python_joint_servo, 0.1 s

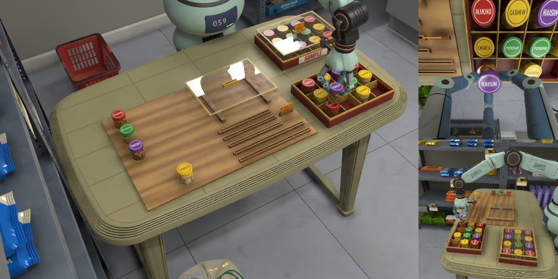R joints -8 58 56 -2 59 -51, 637 96 120, 0 0 -100, 50 87 0, 39, tips 0 -27 146, 26 15 146, -22 13 146. Torso joints 274. Base. Camera 1420 -711 1048, -62 28 -73, 47 88 -6
arm.servo_j([-0.146, 1.005, 0.977, -0.029, 1.024, -0.888])
arm.gripper.move(0.039)
arm.move_thumb(0.000, -0.027, 0.146)
arm.move_index(0.026, 0.015, 0.146)
arm.move_middle(-0.022, 0.013, 0.146)
torso.move(0.274)
base.move(0.000, 0.000, 0.000)

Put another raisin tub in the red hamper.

arm.servo_j([-0.194, 1.048, 0.889, -0.031, 1.067, -0.841])
arm.gripper.move(0.024)
arm.move_thumb(0.000, -0.009, 0.138)
arm.move_index(0.006, 0.000, 0.136)
arm.move_middle(-0.004, -0.001, 0.137)
